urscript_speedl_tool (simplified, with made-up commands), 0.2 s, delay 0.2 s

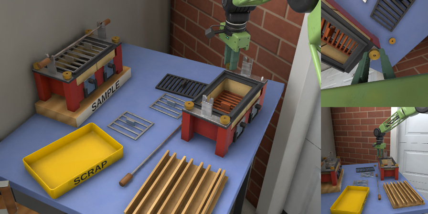R 237 671 1107, 0 100 0, -35 0 93, 26. Base. Camera 797, 1 60 80, 100 -1 0

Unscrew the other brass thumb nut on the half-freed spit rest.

speedl(in_tool([-0.004, 0.000, 0.000, 0.00, 0.00, -1.54]), a=5)
rq_move(255)
set_base([0.000, 0.000, 0.00])
